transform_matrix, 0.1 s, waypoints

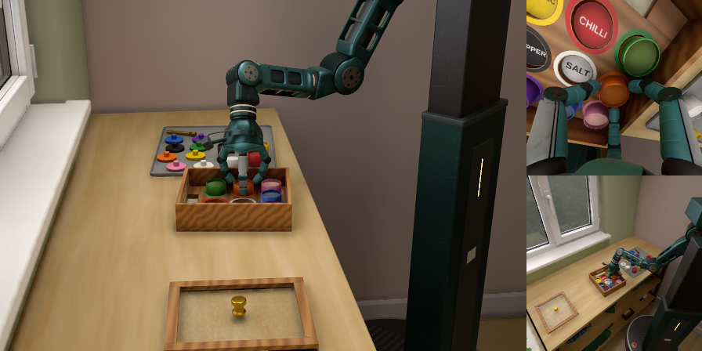R 208 432 44, 7 -8 -99, 65 -76 10, 49, tips 0 -33 152, 28 16 152, -28 16 152. Base. Camera -879 1620 710, 61 -70 -37, -76 -65 0
matrix: 0.761 0.645 0.070 0.208 0.649 -0.757 -0.078 0.432 0.002 0.104 -0.995 0.044; gripper: 0.049; thumb: 0.000 -0.033 0.152; index: 0.028 0.016 0.152; middle: -0.028 0.016 0.152
base: 0.000 0.000 0.000

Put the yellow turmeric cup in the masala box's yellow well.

matrix: 0.761 0.646 0.068 0.208 0.649 -0.756 -0.080 0.432 -0.001 0.105 -0.994 0.057; gripper: 0.051; thumb: 0.000 -0.034 0.152; middle: -0.029 0.016 0.152
base: -0.002 0.000 0.000
